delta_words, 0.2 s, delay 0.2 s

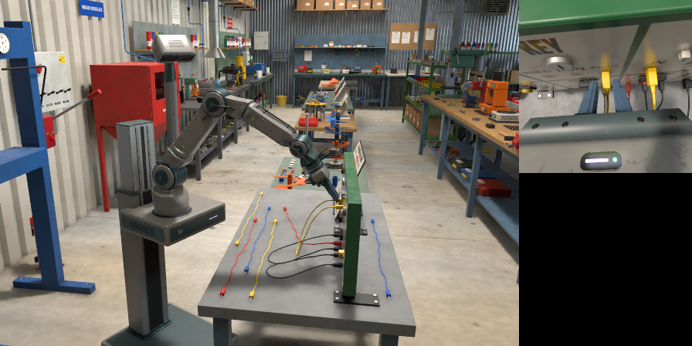R 279 533 1555, 58 81 -9, -16 0 -99, 22. Base. Camera 773, 0 28 96, 100 0 0

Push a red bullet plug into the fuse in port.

R left 44 up 21 away 68 ccw 15 B500500500
